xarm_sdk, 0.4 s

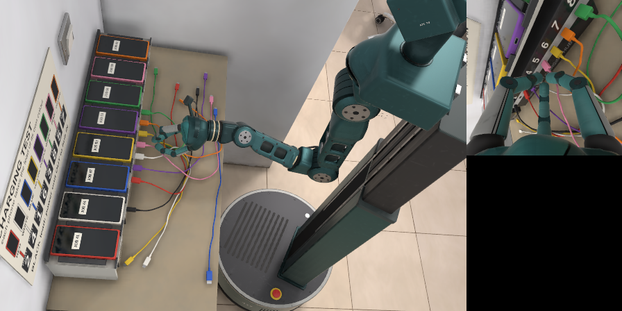R 502 156 90, 75 38 -54, -49 -24 -84, 8, tips 0 -12 152, 11 6 152, -11 6 152. Base. Camera 205 733 1228, 7 -49 -87, -89 -41 17
arm.set_servo_cartesian([501.7, 156.2, 89.6, -122.8, 0.2, -63.4])
arm.set_gripper_position(45)
arm.move_thumb(0.0, -12.0, 151.7)
arm.move_index(10.5, 6.1, 151.6)
arm.move_middle(-10.7, 6.2, 151.8)
base.move(0.0, 0.0, 0.0)

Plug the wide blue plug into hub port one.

arm.set_servo_cartesian([431.2, 218.3, 91.9, -126.5, 0.9, -42.0])
arm.set_gripper_position(0)
arm.move_thumb(0.0, -12.8, 152.3)
arm.move_index(10.1, 5.3, 151.7)
arm.move_middle(-9.4, 5.5, 152.0)
base.move(0.2, 0.0, 0.0)
